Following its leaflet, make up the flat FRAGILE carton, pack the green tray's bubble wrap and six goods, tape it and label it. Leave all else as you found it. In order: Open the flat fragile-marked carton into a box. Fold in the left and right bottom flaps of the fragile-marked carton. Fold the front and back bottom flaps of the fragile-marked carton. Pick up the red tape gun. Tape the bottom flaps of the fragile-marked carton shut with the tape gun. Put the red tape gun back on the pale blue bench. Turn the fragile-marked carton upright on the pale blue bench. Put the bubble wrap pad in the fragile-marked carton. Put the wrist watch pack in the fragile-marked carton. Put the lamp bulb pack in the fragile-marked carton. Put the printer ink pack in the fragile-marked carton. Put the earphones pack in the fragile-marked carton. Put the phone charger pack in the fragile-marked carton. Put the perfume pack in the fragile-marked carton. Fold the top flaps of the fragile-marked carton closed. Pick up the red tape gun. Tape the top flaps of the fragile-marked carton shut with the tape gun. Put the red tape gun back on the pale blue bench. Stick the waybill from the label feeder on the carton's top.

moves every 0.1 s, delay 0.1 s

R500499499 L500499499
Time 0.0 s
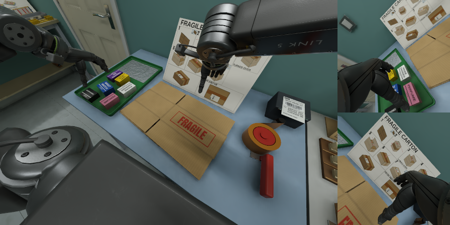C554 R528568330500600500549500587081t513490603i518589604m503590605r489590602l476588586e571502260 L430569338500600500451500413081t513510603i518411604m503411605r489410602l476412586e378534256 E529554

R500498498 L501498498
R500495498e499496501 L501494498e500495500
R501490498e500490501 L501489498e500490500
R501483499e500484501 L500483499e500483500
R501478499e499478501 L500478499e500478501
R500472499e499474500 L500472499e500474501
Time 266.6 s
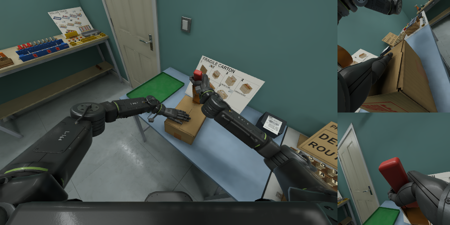C552 R525589368438534571561464570000t513536602i518541605m505536601r491545598l477558591e592602273 L506652346531595497406531511025t547413562i522380581m503371585r484379582l466396571e430582303 E500552

Lr500507507
hold
Lm504512511
R496502497 Lr500506506
R492504491500500500500 Li499507508
R488505486501500499500 Lm503513512
R486505482502500498500e495509494 Li499506507
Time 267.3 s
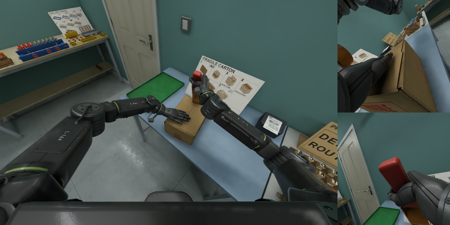C552 R523589367438533571561463570000t513536602i518541605m505536601r491545598l477558591e591602272 L506652346531595497406531511025t547413562i522380582m504371585r485379582l466397571e430582303 E500552

R485505481502500498500e495509494 Li499506506
R485505481502500499500e495509494 Li499506507r499506506
R485505480502500499500e494509493 Li499505506
R485505480e494509493 Li499506506
R485504480501500499500e494508493
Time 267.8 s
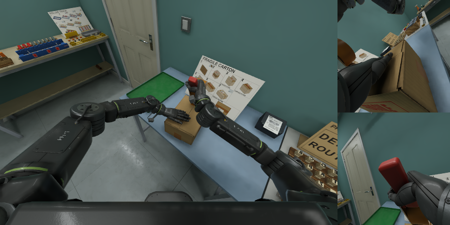C552 R518590359439532573560458568000t513536602i518541605m505536601r491545598l477558591e590606269 L506651346531595497406531511025t547413562i523380582m504371585r485379582l466397572e430581303 E500552

R485504480e493508493
R485504480501500499500e493509493 Lm503513512r499505505
R485504480e493509493 Li499505505
R487503483500500500500l501490498e494508495 L497499499
R491503489e496505497 L497484499i499505504r500505505
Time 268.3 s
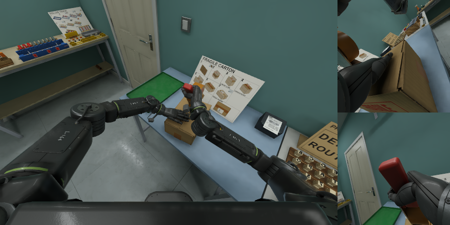C552 R513591351440531574559454567000t513536602i518541605m505536601r491545598l477558591e587609266 L506651346531595496406531511024t547413562i522380583m504371585r485379583l466397572e430582303 E500552

Re498502499 L497477500i499505504r500504504
Rl501491498 L498481500i499503502m502510509r500501501
L485487502500494505500i500497496m500508507r500496496
L461491508500483512500i501494494m498496497r500495495
L446496512500477515500i501494493m497491492
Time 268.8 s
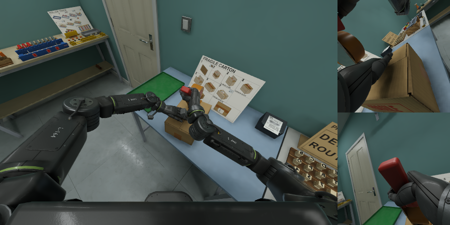C552 R511592348441531574559453566000t513536602i518541605m505536601r491546598l477558591e587610264 L505646346527596497404527510015t547413562i521387590m507384598r485382586l466397572e427575304 E500552

Rl500491499 L448503512500478514500m498490491
L462510508500484509500i501497496m499493493
R499501500499500501500i497481489r500497499 L479517504500491505500m500495495
L491517501m499499498
Ri497482490 L496514500i500498498m498499499
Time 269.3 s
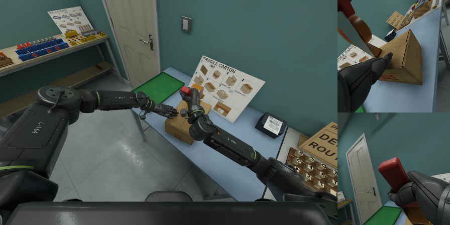C552 R511592348441531574559453566000t513536602i518541605m505536601r491546598l477559591e587610265 L488647350512599502402512486024t547412562i523381584m505370585r485378582l466397572e417566304 E500552

R500501500i497483491 Li499500499
Rr500496498 Lm497503504
Rl501491499 Li498502502m497505506r500504505
Ri497482490 Lm496506508
Li498503503m496505507r500505506
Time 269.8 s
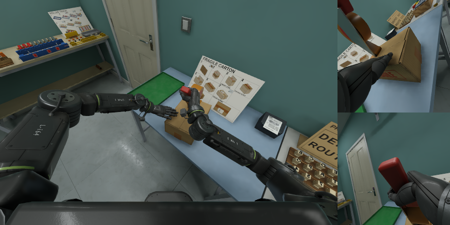C552 R511592349441531574559453566000t513537602i518541605m505536601r490546599l477559591e587610265 L487649351514599503402514485029t547412562i524376577m506366579r485375578l466397572e416569304 E500552

R498501497499499501500 Li498503503m496508510r501506507
R494502490500499500500 Li498503503r501506507
R490502483 Li498504503m495509510r500506507
R487503478501498500500 Li497504503m495509510r500507507
R485503477501498500500 Li497503502m495510510r500507508
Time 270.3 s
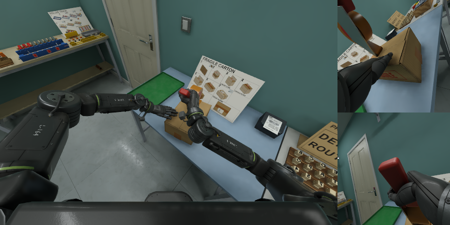C552 R509592345440531574558452566000t513537602i518541605m505536601r490546599l477559591e586611264 L487649351514599503402515485028t547412562i523377579m505367580r485376579l466397572e416569304 E500552

R485503477e493508492 Li498503501m495512512r501507508
R484503477501499499500e492508492 Li498502501m495512513
R484504477501500499500e491509492 Li498501499m496513513r501508508
R484504478502500499500e490509491 Li498504503m495513514
R484504477e490510490 Li499503502m495514514
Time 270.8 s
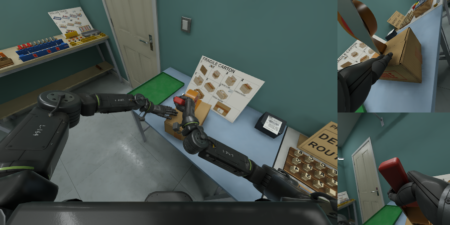C552 R504593336440530574556449565000t513537602i518541605m505536601r490546599l477559591e583615261 L488649351514599504402515485027t547412562i522378578m504368581r485377580l466397572e416569304 E500552

R485504477501500500500e489509490 Li499502503r501508509
R484503477501500499500 Li500502503m495515515
R487503481501499499500 Lr501508509
R491502488 Li500502503m495516515
Li500502504m495514514r501509509
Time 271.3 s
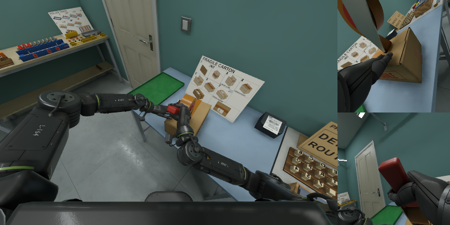C552 R498595328440528575554445564000t513537602i518541605m505536601r490546599l477559591e579618257 L488649351515599504402515485026t547412562i522379579m504368582r485377581l466397572e416569304 E500552

R498501498499500501500 Li500503504m495515514
Lm494515515
Li501503503
Li501502502m494515515
R497501497 Lm494517516
R493502491499500500500
